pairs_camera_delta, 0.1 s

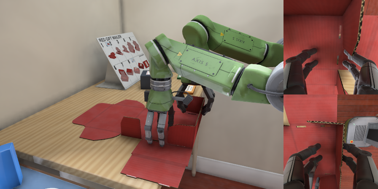R 180 46 711, 4 94 35, 93 9 -36, 50, tips 18 -33 146, 18 33 146, -18 33 146, -18 -32 146. L 58 121 643, 3 93 35, -38 34 -86, 70, tips 18 43 147, 18 -44 146, -18 -43 147, -18 42 147. Base. Camera 357, -3 -94 -35

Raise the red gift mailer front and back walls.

R: position x=-7 y=+8 z=+6 rotation rx=-1.6 ry=+1.4 rz=-3.5 grip=+38 thumb thumb_x=+0 thumb_y=-18 thumb_z=+0 index index_x=+0 index_y=+27 index_z=-2 middle middle_x=+0 middle_y=+27 middle_z=-2 ring ring_x=+0 ring_y=-20 ring_z=+0 | L: position x=+3 y=+10 z=+3 rotation rx=-0.5 ry=+0.5 rz=-0.3 grip=+3 thumb thumb_x=+0 thumb_y=+0 thumb_z=+0 index index_x=+0 index_y=-4 index_z=+1 middle middle_x=+0 middle_y=+1 middle_z=+0 ring ring_x=+0 ring_y=-3 ring_z=+1
